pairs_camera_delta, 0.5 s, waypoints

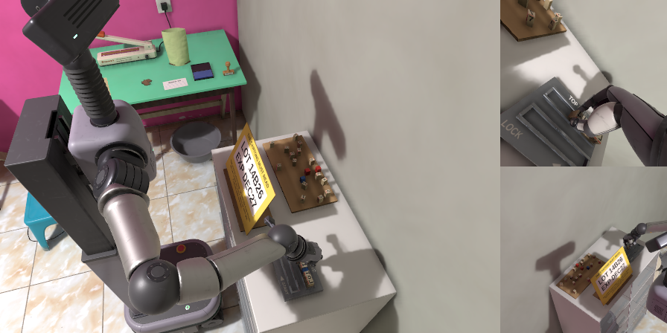R 145 260 897, -10 66 74, 96 -12 24, 5, tips 13 27 104, 13 51 105, 6 38 53, -8 36 47. Base. Camera 899, -2 -65 -76

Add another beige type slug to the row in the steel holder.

position x=+0 y=+2 z=+1 grip=+2 thumb thumb_x=+0 thumb_y=-2 thumb_z=+0 index index_x=+0 index_y=+2 index_z=+0 middle middle_x=+0 middle_y=+0 middle_z=+0 ring ring_x=+0 ring_y=+0 ring_z=+0 | base forward=+0 left=+0 turn_left=+0.0
